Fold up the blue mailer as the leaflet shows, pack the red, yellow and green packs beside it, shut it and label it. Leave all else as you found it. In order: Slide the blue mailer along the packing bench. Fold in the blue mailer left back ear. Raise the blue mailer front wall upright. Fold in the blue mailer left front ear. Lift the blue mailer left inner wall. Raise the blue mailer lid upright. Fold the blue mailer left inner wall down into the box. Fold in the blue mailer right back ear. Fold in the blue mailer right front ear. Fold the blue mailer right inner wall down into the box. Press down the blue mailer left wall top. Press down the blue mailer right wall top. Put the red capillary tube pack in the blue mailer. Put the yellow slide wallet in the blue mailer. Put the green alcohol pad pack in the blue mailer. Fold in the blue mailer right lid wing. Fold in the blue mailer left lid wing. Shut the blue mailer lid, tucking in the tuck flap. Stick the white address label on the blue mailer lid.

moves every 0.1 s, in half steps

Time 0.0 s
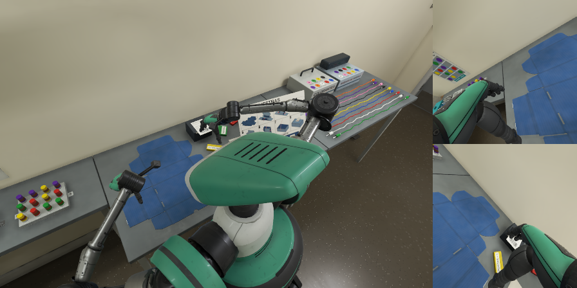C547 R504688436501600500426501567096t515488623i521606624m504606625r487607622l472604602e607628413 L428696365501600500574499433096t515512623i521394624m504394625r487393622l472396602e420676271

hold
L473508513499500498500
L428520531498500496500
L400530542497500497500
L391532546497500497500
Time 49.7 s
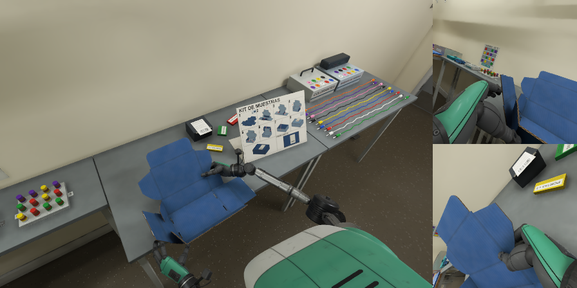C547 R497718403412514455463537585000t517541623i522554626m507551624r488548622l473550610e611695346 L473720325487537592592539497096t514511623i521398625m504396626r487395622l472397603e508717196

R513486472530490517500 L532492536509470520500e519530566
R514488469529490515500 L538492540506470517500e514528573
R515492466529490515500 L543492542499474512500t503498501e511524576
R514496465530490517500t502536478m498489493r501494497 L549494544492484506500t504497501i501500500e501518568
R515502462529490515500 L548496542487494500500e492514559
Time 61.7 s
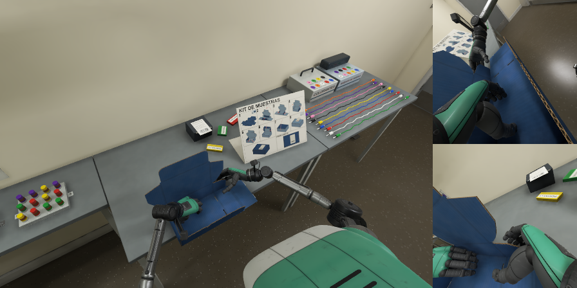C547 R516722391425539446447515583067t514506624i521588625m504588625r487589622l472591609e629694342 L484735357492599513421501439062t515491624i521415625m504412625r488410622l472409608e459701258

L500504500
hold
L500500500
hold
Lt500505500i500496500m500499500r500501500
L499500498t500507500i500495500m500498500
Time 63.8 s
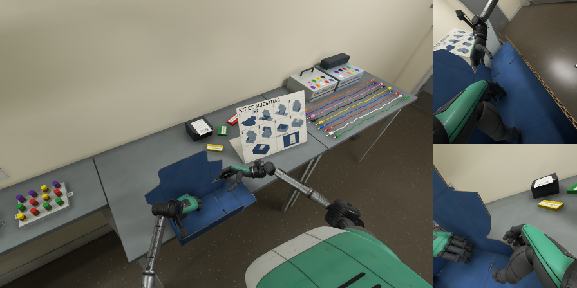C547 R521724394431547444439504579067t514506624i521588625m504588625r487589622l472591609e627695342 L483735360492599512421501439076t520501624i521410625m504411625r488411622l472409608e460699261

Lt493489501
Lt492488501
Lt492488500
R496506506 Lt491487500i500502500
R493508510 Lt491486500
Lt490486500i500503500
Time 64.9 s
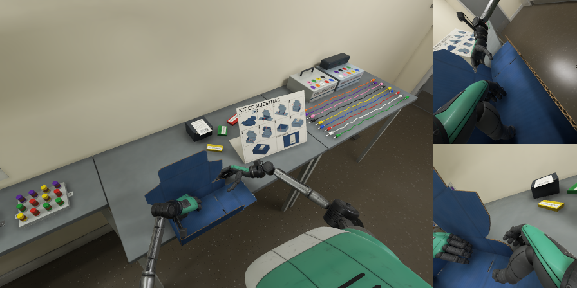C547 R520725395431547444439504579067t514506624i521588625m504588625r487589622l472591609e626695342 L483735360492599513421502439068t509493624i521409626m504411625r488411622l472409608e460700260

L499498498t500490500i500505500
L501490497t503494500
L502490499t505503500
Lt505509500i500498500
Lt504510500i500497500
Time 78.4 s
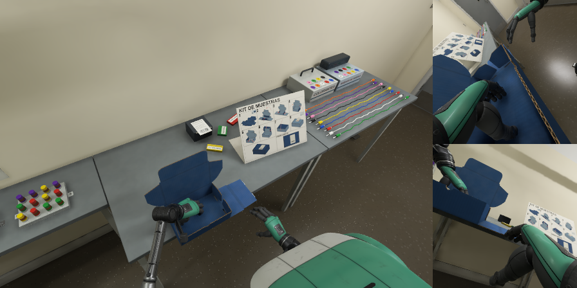C547 R557742356446569547474432569091t515494625i521600625m504600625r487600621l473599605e638707252 L485735356492599513419501441070t515496624i521411625m504411625r488411622l472409608e461700256

R497502503r500500501
Lt510499501i500500501
Re504498505
hold
R497502503
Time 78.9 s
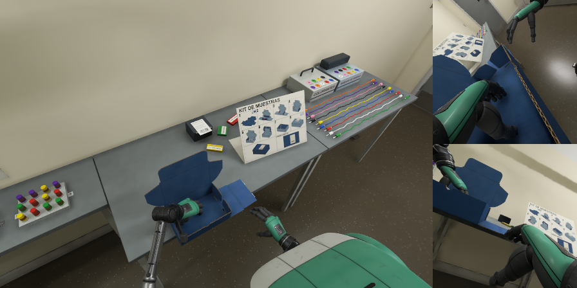C547 R557742356445569547473432569091t515494624i521600625m504600625r487600622l473599605e639707253 L485735356492599513419501441070t515495625i521411626m504411625r488411622l472409608e461700256

Re503500503
R497500503500502500500
Re503498503
R497502503e507498506
R498504505t500501500i500498500m500499500r500499500l499500500e510498511
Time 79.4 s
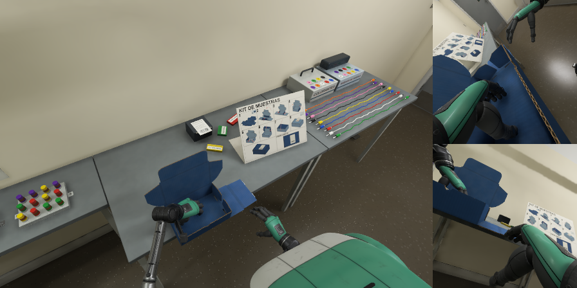C547 R557742356445569548474432569091t515494624i521600625m504600625r487600622l473599605e639707253 L485735356492599513419501441070t515495625i521411626m504411625r488411622l472409608e461700256

R491528518513504499500t500504501i500497501e500514524
R479558532530508499500t500501500i500498500l500499500e483534543
R467564553533508500500t500503500i500498500r500498500e467548562
R458546566527504501500t500512502i500493501m500497500r500496500l499500500e458548572
R468500550507498501500t500501500i500498500m500496500r500497500l499501500
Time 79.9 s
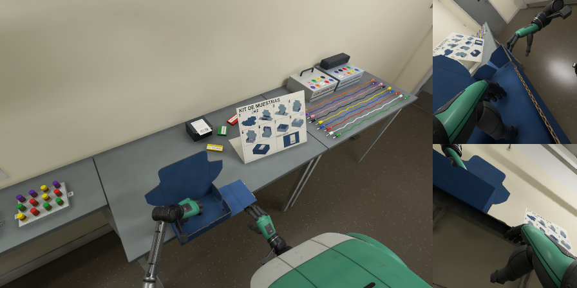C547 R550753368448556564478418553078t515502626i521594626m504597625r487597622l473594607e633715266 L485735356492599513419501441070t515496625i521411626m504411625r488411622l472409608e461700256

R486450522487492501500t500506500i500496500m500498500r500497500l499501500 Lt510499500
R495420503477490498500t501517500i500491501m500496500 Lt510499500i500499499
R493410499473490495500t501529499i500485501m500493500r500497500l500499500
R487408500466488489500t501525497i500486500m500492500
R480410500461482483500t499485499i500506499m500500499r500497500l500498501e468518512
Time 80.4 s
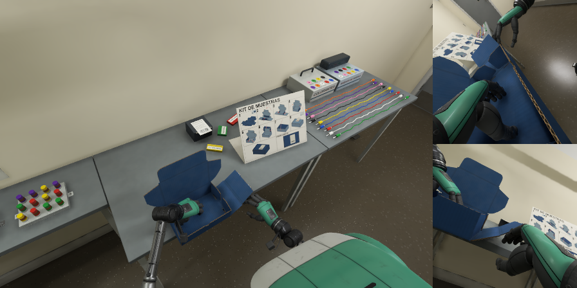C547 R548731367445572543468434568039t516528624i521578626m504587626r488593622l473591608e631715262 L485735356492599513419501441071t515496624i521410625m504411625r488411622l472409608e461700256

R477416502461472478500t499476500e507520581
R474424505465466477500t499492500i500499499m500492500r500486500l500497501e529516634 Lt511499501i500500501
R470436507474458477500t500500499i501498499m500494501r500492500l500496501e529502658
R469450510481452478500t500497499i501503499m500501500r500501500l500499500e523484659 Li500500501
R469464514491448480500i501508499l500502499e513470642
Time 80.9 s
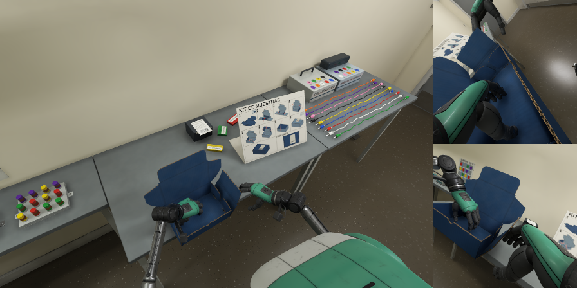C547 R541713367454588504432461562062t515508624i521585625m504586625r488586622l472589609e635717295 L485735356492599514419502441070t515496624i521411626m504411625r488411622l472409608e461700256

R470476516498444486500t500498500i500504500m500501500r500502500l500500499e501466621
R469484519501444493500t500499500i500504500m500501500r500501500l500500501e487468601
R467488520502444495500i500502500m500499500r500499500l500499501e473472590
R462490518506444495500e457476579
R454494515510446498500t500501500i501500500l500499500
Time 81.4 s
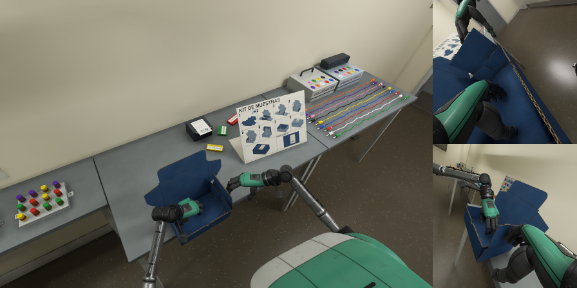C547 R533709370464592486407466517066t515506624i521588625m504587625r488587622l472589609e630709322 L485735356492599514419502441070t515496624i521411626m504411625r488411622l472409608e461700256

R444498508515448500500t500501500
R435502502518448501500i500499500m500499500
R433512498520448500500l499504499 Lt512498500i501499499
R432524496520448500500t500501500m500499500r500499500l500500499
R443544500518452492500l500501499
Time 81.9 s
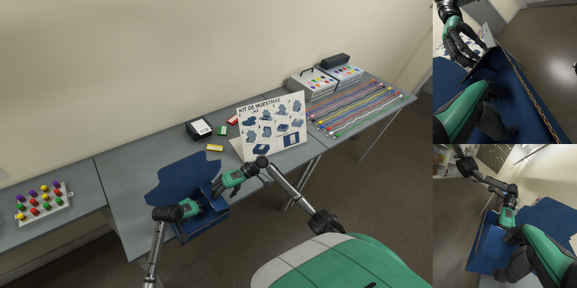C547 R518712370472595485412468466062t515508624i521584625m504586625r488587622l473586610e612703336 L485735356492599514419501441071t515496624i521411625m504411625r488411622l472409608e461700256

R455564503518458481500t500502500i500501500m500498500l500502499 Lt512498501
R470562503515474480500t500503500i500497500m499500500r500497500l499500500
R484546499509490487500t501511500i500492500m500498500r500494500l500496500
R493534499505500491500t501519498i500488499m500495499r500493500l500493500 Li500500501
R496526502503502492500t500510499i500494500m500497500
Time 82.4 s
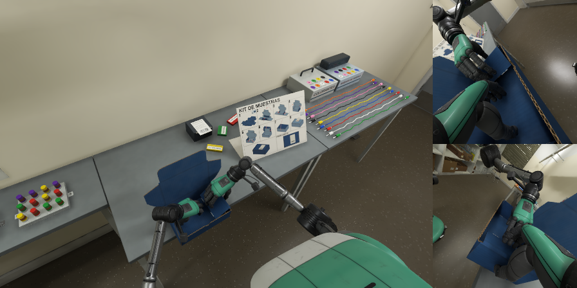C547 R514724370486599491415484449049t515516624i521578625m504581624r488580622l473582609e601700340 L485735356492599513419501441071t515496624i521411625m504411625r488411622l472409608e461700256

R495520503504500494500t500508499i500495500m500497500r500494500l500495500 Li500500501
R494516501504500494500t501508499i500496500
R496514500t501511499i500494500m500495500r500495500l500495500
R496514502501500497500t501513499i500494500m500495500l500496500 Lt512497501
R496516502502500495500t501515498i500494499m500496500r500497500l500497500
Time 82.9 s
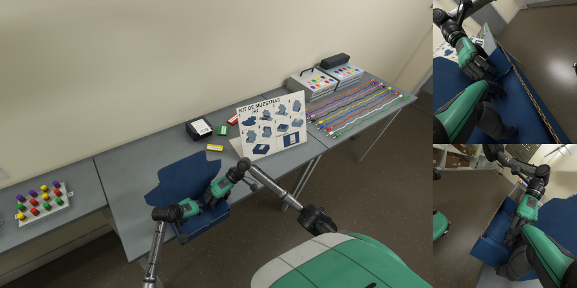C547 R514727370491599494415489449040t515519624i521572625m504576625r488573622l473575609e601700340 L485735356492599514419502442070t515496625i521411626m504411625r488411622l472409608e461700256

R496514502504502494500t501516497i500494499m500496500r500496500l500497500
R496512502503502492500t501517497i500493499m500496500l500497500 Li500499499
R496512502505500491500t501517497i500493499m500496499r500497500l500497500
R494512501506500489500t502517497i500493499m500496500r500497499l500497500 Lt512497500
R496512500506500489500t502518496i500492499m500496500r500497500l500497500
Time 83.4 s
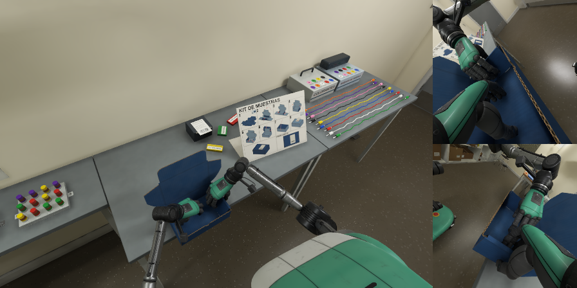C547 R515728371500600500414500449028t515525623i521566624m504570624r488568622l472570609e601699342 L485735356492599513419501441071t515496624i521411625m504411625r488411622l472409608e461700256

R496510502504498489500t502519495i500492498m500496499r500497500l500497500
R499508503504496489500t502520495i500492498m500496499r500497500l500497500
R499508503505496491500t502519495i500491498m500496499r500497500l500497500
R499506503505496491500t501518495i500490498l500497500 Li500500501
R499506503498498501500t501519494i499488497m500496500r500497500l500497500
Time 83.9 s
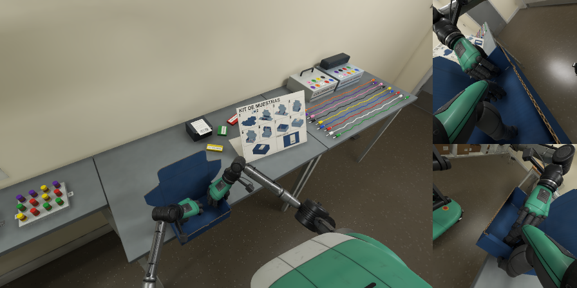C547 R517729372508600505416509446017t516532623i521563624m504565623r488564622l472566609e599697343 L484735356492599514419501442070t515496624i521410625m504411625r488411622l472409608e461700256

R499506503488500517500t501520493i499487496m500496499r500496499l500497500
R502506504483500525500t502522492i499487496m500496499r500496499
R500508504484500527500t502522492i500487496m500496499r500496499l500498500
R497506503483500525500t502522492i500487496m500496499l500498500
R496506500481500526500t502521492i500487495m500496499r500497499l500498500
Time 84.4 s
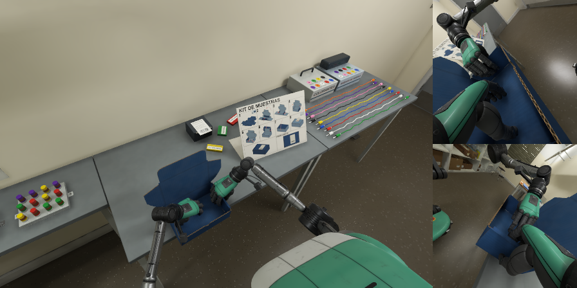C547 R518729373486599492417484446005t516538621i521557624m504559622r488559621l472562609e603700340 L485735356492599514419502442071t515496624i521411626m504411625r488411622l472409608e461700256

R495506498481500526500t502522492i499488496m500497500l500497500 Lt512496501
R496508500483502525500t503523490i499488495r500498499
R490510498494500507500t503523490i499487495m500497499l501498499
R487510495509500482500t503524489i500486494m500496498r501497499l501496499 Lt512495501
R483512492517500470500 L495522494i500499499
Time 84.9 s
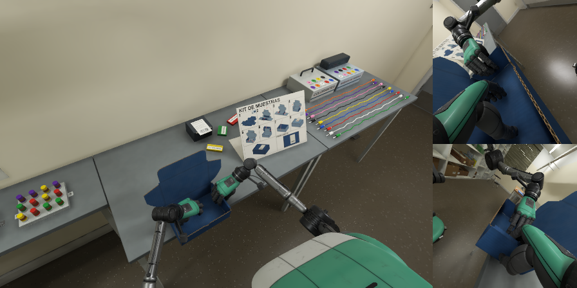C547 R518729373483598490418480446004t515539621i521557624m504558623r488558620l472560609e604701339 L485735356492599514419501442070t515496625i521411626m504411625r488411622l472409608e461700256

R481516493518502467500t503525489i500485493m501496498l501498500 L495500494
R484518494520502467500t503526488i499485493m501496498 L498470490
R489520494519500465500t504529485 L500442487502500495500t503499500i500503500m500502500r500501500l500503501
R493522494519500465500i499484493m500496499 L497426479t492499499i500507500m500505500r500504500l500506501
R493526494520502467500t504531484 L488426475t490500499
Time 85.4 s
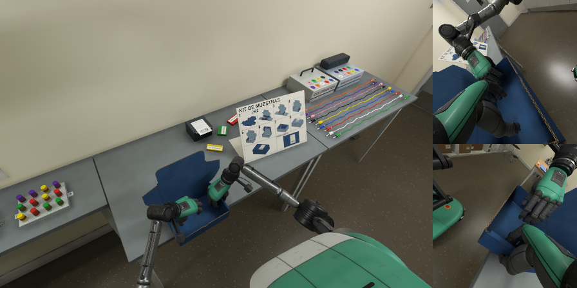C547 R516729372513599508417515446004t516538622i520556623m504557622r488557620l473559609e598696343 L484722351495599514419504442063t520492625i521415625m504414625r488413622l473414610e458698254

R497518497512502479500t504532483i500483493m500496499 L477428473t493498499i500506500m500505500r500504500l500504500
R500510500502500495500t505533482r500498500 L473432475t497496500i500506501m500505500r500505500l500504500
R500508500t505534480i499483492m500496498 L482454484t499495500m500505500l500504500
R502508499 L493482494t500495500i500505500m500505500r500505500l500504500
Rr500497499 Lt500496500i500506500m500505500r500505500l500503500
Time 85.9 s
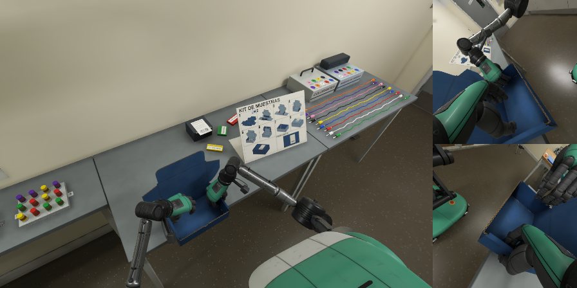C547 R516729372518598511418521446004t516538622i522556623m504557622r488557621l473559609e596695344 L479710347495599514419504442049t515487624i521424625m504422625r488420622l473420610e453693252

Lt500496500i500506500m500505500r500505500l500503500
Lt500496500i500505500m500505500r500505500l500503500
Lt500496500i500506500m500505500r500505500l500503500
Lt500496500i500506500m500505500r500506500l500503500
Lt500495500i500506500m500505500r500506500l500504500
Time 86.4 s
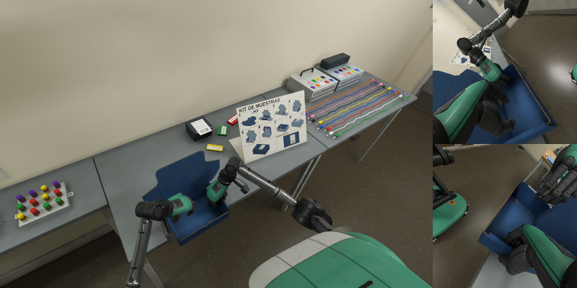C547 R516729372518598511418521446004t516538622i522556623m504557622r488557621l473559609e596695344 L479710347495599513419504442034t515481624i521433626m504430625r488429622l473425610e454693252

Lt500495500i500506500m500505500r500506500
Lt499495500i500506500m500505500r500506500l500504500
Lt499495500i500506500m500505500r500506500l500504500
Lt500495500i500506500m500505500r500506500l500504500
Lt500495500i500506500m500505500r500506500l500505500
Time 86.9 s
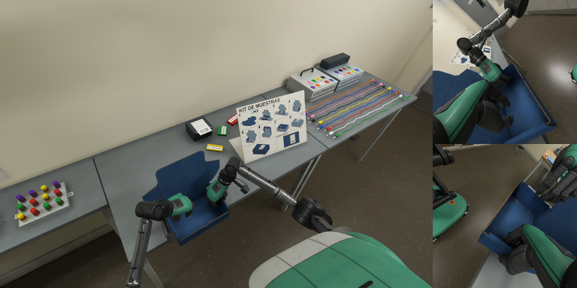C547 R516729372518598511418521446004t516538622i522556623m504557622r488557621l473559609e596695344 L480710347495599513419504442018t515473625i521443626m504438625r488438622l473431610e454693252

Lt500495500i500507500m500505500r500506499l500505500
Lt500495500i500506500m500505500r500506499l500505500
Lt500494500m500505500r500505500l500506500
Lt500494500m500505500r500504500l500506500
Lt500494500m500505500r500504500l500506500
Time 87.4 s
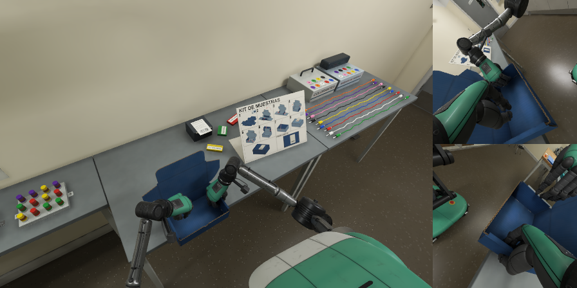C547 R516729372518598511418521446004t516538622i522556623m504557622r488557621l473559609e596695344 L480710347495599513419504442002t515465625i521450625m504446626r488447622l473440610e454693252

Rt504534481i498482492r500496498 Lt500494500m500505500l500506500 B501500501
Lt500494500l500506500 B505500503
Lt500496500m500501500 B511500505
Lt501489496i500505498m500503498 B517500508
Lt500496498i500502499m500501499 B522500511
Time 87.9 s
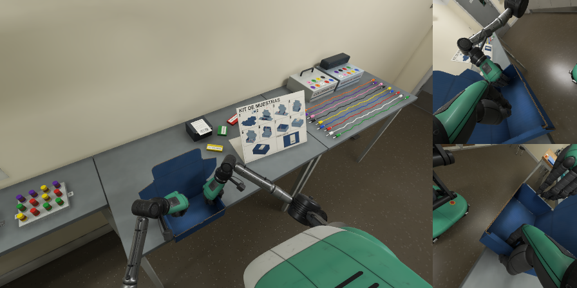C547 R511729375518598511419521445004t514538622i517556623m504557622r488556620l473559609e592695348 L475710349495599513420504440000t515459625i521451625m504450625r488449621l473447610e451693254

B527500514
R499508503500502500500 Lt501496498 B530500515
Lt501494498 B533500517
B536501518
B538501519
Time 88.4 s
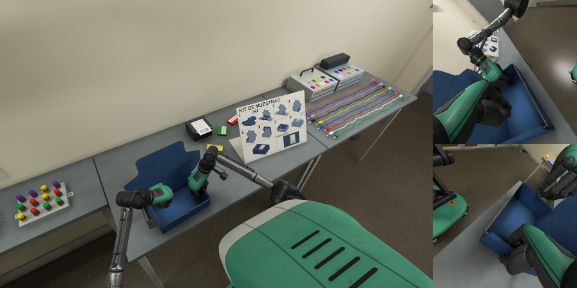C547 R494729387517598512423521440004t514538622i517556623m504557622r488556620l473559609e577695364 L459710359494599513424504435000t514461624i521452625m504451625r488449621l473447610e442693262

Lt501495499 B538501520
B537500520
L500500500 B536500519
Lt501495498 B534500517
Rt505533481i503481491r501498499 B532500516
